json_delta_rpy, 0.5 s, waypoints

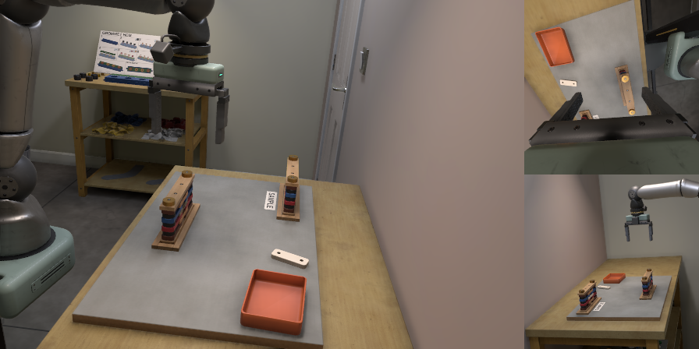R 16 -430 272, 0 0 -100, 0 100 0, 110. Base. Camera -673 -718 501, 91 19 -38, 24 -97 8

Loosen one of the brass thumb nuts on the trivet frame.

{"arm": {"position": {"x": 0.2, "y": 0.4, "z": 0.1}, "rotation": {"roll": 0.0, "pitch": -0.1, "yaw": 0.0}}, "base": {"forward": -37.0, "left": -5.4, "turn_left": 8.9}}
